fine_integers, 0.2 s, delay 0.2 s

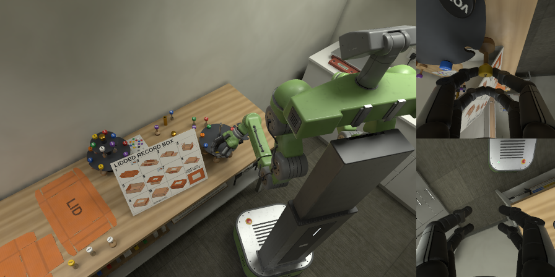R 372 -265 190, 0 0 -100, 0 100 0, 46, tips 18 -31 146, 18 31 147, -18 31 147, -18 -31 147. L 292 369 135, -10 71 -70, -99 -14 0, 16, tips 18 16 145, 18 -17 146, -18 -5 141, -18 5 141. Base. Camera -495 647 1324, 59 -18 -79, -24 -97 4
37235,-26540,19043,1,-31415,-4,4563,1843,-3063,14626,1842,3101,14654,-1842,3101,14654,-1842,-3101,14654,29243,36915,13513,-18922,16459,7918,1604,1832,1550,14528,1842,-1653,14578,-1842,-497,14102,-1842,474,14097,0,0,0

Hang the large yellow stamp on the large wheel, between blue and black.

37317,-26512,18997,-2,-31409,-10,4607,1843,-3087,14631,1842,3135,14659,-1842,3135,14659,-1842,-3135,14659,30294,36526,12530,-19035,16403,7872,127,1832,-1117,13098,1842,2249,12082,-1842,2012,12399,-1842,-2026,12395,-20,16,1
